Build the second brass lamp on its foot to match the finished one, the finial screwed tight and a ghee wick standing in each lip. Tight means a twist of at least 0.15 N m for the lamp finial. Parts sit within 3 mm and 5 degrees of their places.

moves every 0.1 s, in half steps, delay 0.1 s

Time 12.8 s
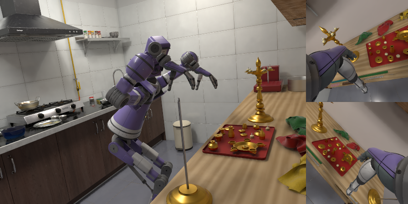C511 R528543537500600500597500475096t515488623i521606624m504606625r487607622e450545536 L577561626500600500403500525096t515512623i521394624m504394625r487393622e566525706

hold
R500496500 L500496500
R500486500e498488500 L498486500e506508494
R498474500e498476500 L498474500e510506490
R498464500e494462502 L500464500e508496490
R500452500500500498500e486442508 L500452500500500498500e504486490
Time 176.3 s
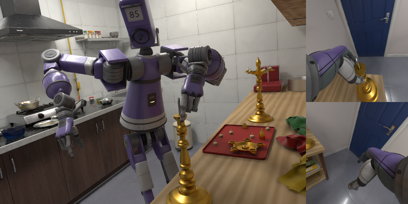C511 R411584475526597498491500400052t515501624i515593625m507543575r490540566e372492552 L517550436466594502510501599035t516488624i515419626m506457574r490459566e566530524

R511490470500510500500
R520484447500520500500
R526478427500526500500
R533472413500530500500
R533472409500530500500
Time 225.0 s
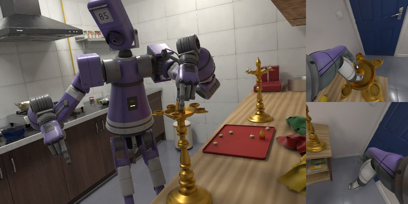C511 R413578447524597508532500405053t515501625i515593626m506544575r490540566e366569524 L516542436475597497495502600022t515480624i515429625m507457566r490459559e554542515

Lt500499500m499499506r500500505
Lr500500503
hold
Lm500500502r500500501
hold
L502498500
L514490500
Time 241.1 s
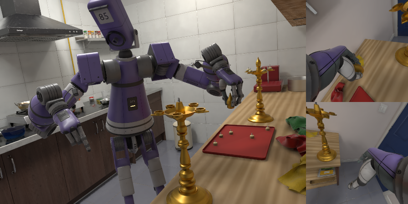C511 R429570444528595513543500410052t515501625i515593626m506543574r490540566e365563510 L568554477500600500453500588022t515473624i524436626m507436625r490457556e577549556

R430540514498514506500 L445444414500526500500
R452528507498512504500 L437446416498526502500
R476514503500506504500 L430448420498524502500
R492504502 L426450428498520500500
L418450433498520500500e460454427
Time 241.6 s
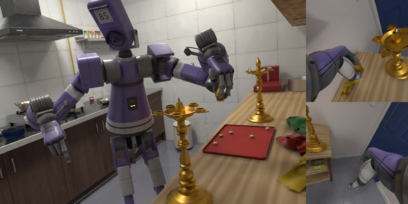C511 R413579447524597508533500405052t515501625i515593626m506543574r490540566e362566525 L550539453500600501476499597022t515473624i524436626m507436625r490457556e567537525

L416454441498520500500e466446439
L414454447498518500500e460450441
L417458451498516500500
L437468466498514500500
L461478479
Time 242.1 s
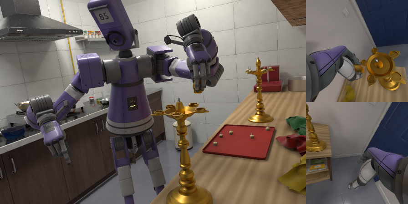C511 R413579448524597509533500405052t515501625i515593626m506543574r490540566e362566525 L530528439500600501491499600022t515473624i524436626m507436625r490457556e558527512

R502500500 L480488489500504502500
L492494496
L498498498
hold
hold
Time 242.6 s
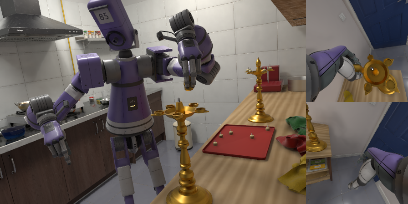C511 R413579447524597509533500405052t515501625i515593626m506543574r490540566e362566525 L524525436500600501495499600022t515473624i524436626m507436625r490457556e554524509

hold
Lm499511495
hold
hold
L482502499
L464506499
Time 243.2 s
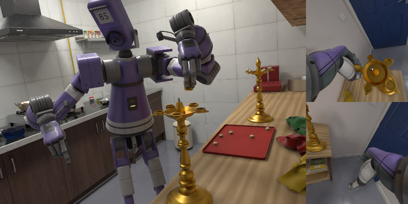C511 R413579447524597509533500405052t515501625i515593626m506543574r490540566e362566525 L524525436500600500495500600022t515473624i524436626m506437625r490457556e554525509

L456512499
L460516501
L474520501
L492524500
L500524500
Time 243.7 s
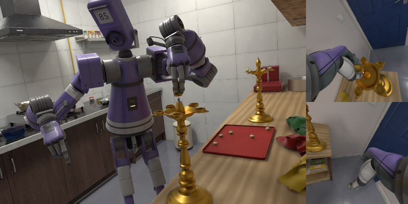C511 R413579447524597509533500405052t515501625i515593626m506543574r490540566e362566525 L515530436500600500495500600022t515473624i524436626m506437625r490457556e550528507

L502520500
L500510500
hold
hold
L500502500500530500500t503476492i498514495m500509496
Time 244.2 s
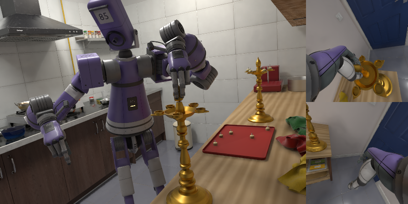C511 R413579447524597508533500405052t515501625i515593626m506543574r490540566e362566525 L515532436500600500495500600022t515474624i523437626m506437625r490457556e551530507

L500502500500562500500t503478493i498513496m500508497
L500502500500588500500t503480494i499512496m500507497
L500502500500598500500t502482495i498511497m500506498
L500502500500602500500t501483495
L498500500500604500500
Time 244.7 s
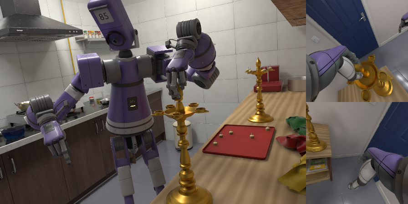C511 R413579447524597509533500405052t515501625i515593626m506543574r490540566e362566525 L515533436500600500557500582022t517474624i524436626m506437625r490457556e553529509

L498500500500606500500t500484496
L498502500500604500500i499511497m500506498e455428467
L498502500500594500500t500485496e451412468
L500502500500576500500t500488497i499507498m500504499e443410472
L502498502500544500500t500496499i499502499m500501499
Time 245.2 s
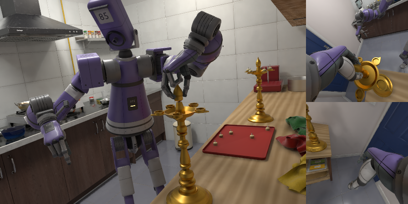C511 R413579447524597509533500405052t515501625i515593626m506543574r490540566e362566525 L515533436499600500600501501023t516474624i524437626m507437625r490457556e540510500

L504496502500508498500t501500500i499499500m500499500
L504496500500468498500t501501500i500498500m500499500e549518522
L504496500500436498500t501501500i500498500m500498500
L502500502500410500500t500502500i500498500m500498500
L502500500498392500500t500504500i499495499m500495499r500501502
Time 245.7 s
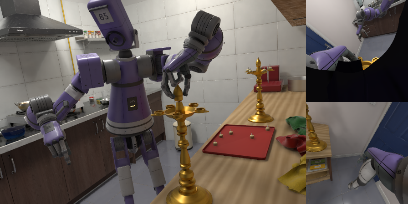C511 R413579447524597508533500405052t515501625i515593626m506543574r490540566e362566525 L515532436501600501594499534029t516476624i524433626m507433626r490457556e551514506

L500500500498384500500t499502500i500494499m500495499r500501505
L500500500498380502500t499500500i500497500r500501505
L498500500498380502500i501499500m500499500r500501506e529490525
L500498500498384502500i500501500r500501505
L500498500498398500500r500501504
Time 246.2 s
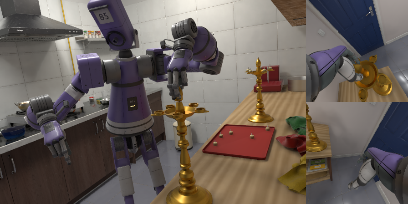C511 R413579447524597509533500405052t515501625i515593626m506543574r490540566e362566525 L515532436500600501517499599034t515478625i524428626m507429625r490459563e562515514

L500498498498412500500t500497500i500503500m500501501r500501503
L498500498500446500500t500495500i500506500m500504501
Lt500495500m500505500
L500500500500498500500t500500499i500506500m500506500
L502500500500502500500t500501500i500506500m500506500
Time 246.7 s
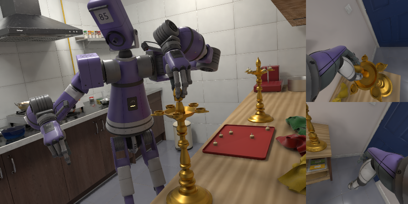C511 R413579447524597509533500405052t515501625i515593626m506543574r490540566e362566525 L515532436500600500475500597027t515476625i524434626m507433626r490460566e558512510

L500500500500504500500i500501500m500506500
L500500500500506500500t500495499i500502499m500501499
L500500502500530500500t501488498i499504498m499502498r500500498
L500500502502562500500t501484496i499507498m499503497r500500497
L500500502502588500500t501489497i499506498
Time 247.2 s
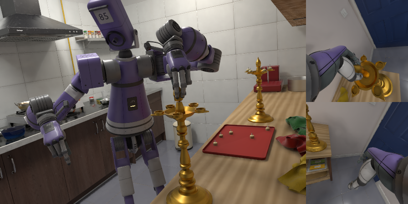C511 R413579447524597509533500405052t515501625i515593626m506543574r490540566e362566525 L515532436500600500491500600025t515475624i524435626m506435625r490460565e559513511

L500500500500604502500t500489497i499507498m500505498r500500497
L500498500500612502500t500488497i499508498m500506498r500500497
L500498500500614502500t500487497i499509498
L500498500500614502500r500500497
L500498500500614502500
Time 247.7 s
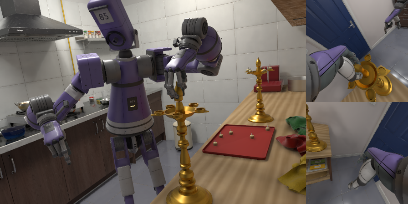C511 R413579447524597508533500405052t515501625i515593626m506543574r490540566e362566525 L515532436500600501576499565024t516474624i524435626m506435625r490460561e559517512

L500498500498600500500m500507498r500499497
L500498502498586500500t500490498i499507498m500505498
L500498502500554500500t500496499i499503499m500502499r500500501
L500498502500518498500t500501500i500499500m500499500
L502498500500472498500i500498500m500498500e533512517
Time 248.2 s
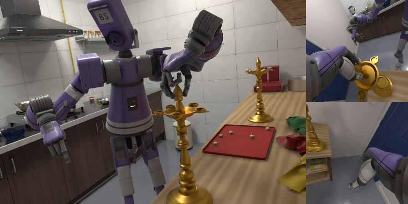C511 R413579447524597509533500405052t515501625i515593626m506543574r490540566e362566525 L515532436499600500600501499025t515475624i524435626m506435625r490459559e542509501

L502500500500438498500t500501500i500498500m500498500
L502500500500410500500t500502500i500498500m500498500
L502502500500394500500t500503500i500497500m500498500
L500500500500384500500t500501500
L498502500498384500500e549500542
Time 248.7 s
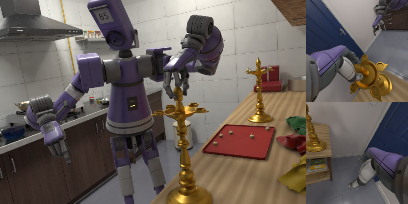C511 R413579447524597509533500405052t515501625i515593626m506543574r490540566e362566525 L516532436501600501571498571032t515478624i524430626m506431625r490460560e559516511

L498500500498384502500i500498500m500499500r500500503
L500500500498386502500m500499500r500500504
L500498500498396502500i499499500m500499500r500500505
L498500500498416500500t500498500i499505499m500503500r500500504
L500498500500448500500t500495500i500507499m500505500
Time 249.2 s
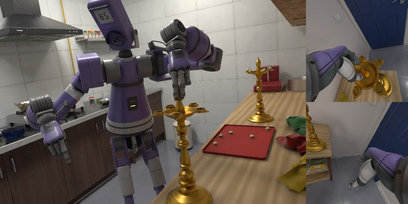C511 R413579447524597509533500405052t515501625i515593626m506543574r490540566e362566525 L515532436500600500484500599032t515477624i524429626m506430625r490460565e560512512

L500500500m500505500
Lt500501500i500504500m500505500
L500500500500502498500t500499500i499500500m500501500
L500500500500504500500t500494499i499502500m500502499r500500499
L500500500500508500500t501487497i499504499m500504498r500500497
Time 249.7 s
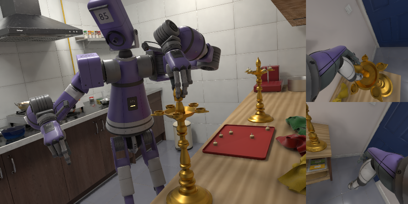C511 R413579447524597509533500405052t515501625i515593626m506543574r490540566e362566525 L515532436500600500476500597027t515476625i524434625m506435626r490460566e558511511

L500502500500530500500t501484496i499507498m500506497
L500500500500560500500t500489498i500505499m500504499r500500497
L500500500502588500500t500491498m500504499r500500497
L500500500502606500500t500490498
L500500500500614502500t500489497i499506498m500506498r500500497
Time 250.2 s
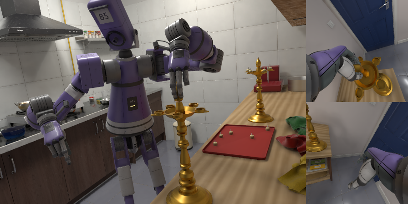C511 R413579447524597508533500405052t515501625i515593626m506543574r490540566e362566525 L515532436501600501525499597025t515474624i524434626m506435625r490460561e562514514

L500500500500612502500t500488497i499507498r500499497
L500500500500616502500t500487497m500507497
L500498500500614500500r500499497
L498498502500604500500r500499498
L498498502498586500500
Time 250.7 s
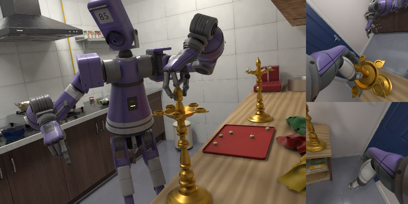C511 R413579447524597509533500405052t515501625i515593626m506543574r490540566e362566525 L515532436500600501597500522024t515473624i524434625m506435625r490458557e549512504

L500498502498554500500
L500498502r500499499
hold
hold
Lt501493498i499503499m500503499
L502498502500492498500t500499500i500501500m500501500
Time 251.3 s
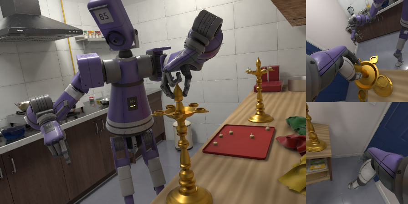C511 R413579447524597509533500405052t515501625i515593626m506543574r490540566e362566525 L515532436500600500600500499024t514474624i524435625m506435625r490457556e541508500

L502500500500464498500t500501500i500499500m500499500r500501501e547518523
L502500500500432500500t500501500i500498500m500498500
L504500502500404500500t501501500i500497500m500498500
L502500500500388500500t501502500i500497500m500497500
L500502498498380500500
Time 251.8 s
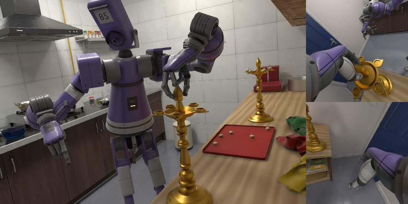C511 R413579447524597509533500405052t515501625i515593626m506543574r490540566e362566525 L515532436501600501587499549029t514476624i524431625m506432626r490458557e557514510

L500502500498380500500i500499500
L500500500498380500500i500499500m500498500r500501504
L500498500498382500500r500501505
L500498498496394500500r500501505e480474483
L500498498498412500500t500496500i499503500m500504500r500501506
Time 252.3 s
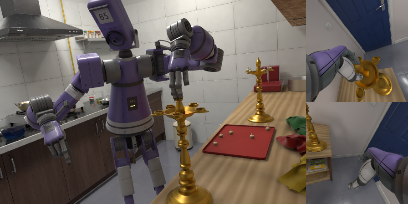C511 R413579447524597509533500405052t515501625i515593626m506543574r490540566e362566525 L515532436500600501499499600033t515478624i524430625m506429626r490459561e560511513

L500500500498450500500t500494500i499505500m500506500
Li500505500
Lt501500500i500505500m500506500
L500500498502502500500i500501500m500506500
Lt500497499i499502499m500501499
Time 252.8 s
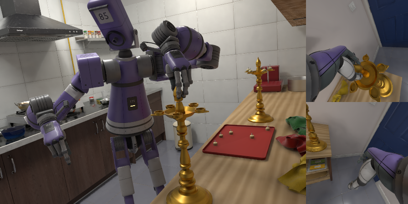C511 R413579447524597509533500405052t515501625i515593626m506543574r490540566e362566525 L516532436500600500469500595026t515476625i524434626m506435626r490460566e558510511

L498500500500508500500t501489498i499503499m500501498r500500499
L500500502500534500500t501485497i499505499m500502498r500500497
L500500500500564500500m500504498
L500500500500590500500t501489497r500500497
L500500500500606502500t500489497i500506498m500505498r500500497
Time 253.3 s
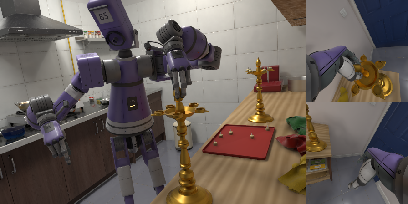C511 R413579447524597508533500405052t515501625i515593626m506543574r490540566e362566525 L515532436500600500493500600024t515474624i523434626m506435625r490460563e561512513

L500500500500614502500t500487497i499507498m500506498
L498498500500614500500t500486497i499508498m500507498r500500497
L498498500500612500500r500499497
L500498500500612502500
L500498502500604502500t501486496r500499498
